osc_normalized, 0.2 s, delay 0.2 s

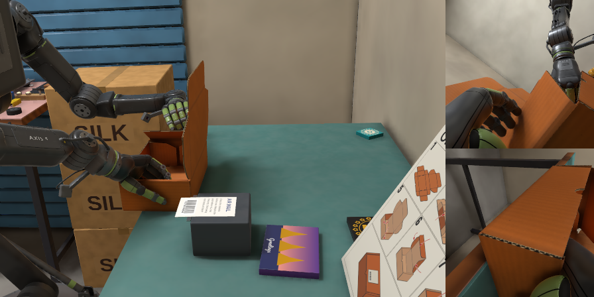R 515 -146 809, 75 -11 -65, 0 99 -16, 4, tips 12 34 124, 21 54 125, 3 53 125, -12 51 121, -27 53 109. L 520 84 875, 37 -75 -55, 11 62 -77, 69, tips 15 -5 124, 21 -95 125, 4 -84 125, -12 -79 122, -27 -81 110. Base. Camera 759 -1042 1297, -10 92 -38, 99 9 -5

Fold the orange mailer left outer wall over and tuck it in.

[0.000, 0.000, 0.000, 0.000, 0.000, 0.000, 1.00, 0.000, 0.000, 0.000, 0.000, 0.000, 0.000, 0.000, 0.000, 0.000, 0.000, 0.000, 0.000, 0.000, 0.000, 0.000, 0.010, 0.006, -0.028, 0.068, -0.065, -0.015, 0.11, -0.006, -0.024, -0.001, -0.001, 0.006, -0.003, 0.000, 0.000, 0.000, 0.000, 0.000, 0.000, 0.000, 0.000, 0.000, 0.000, 0.000, 0.000]
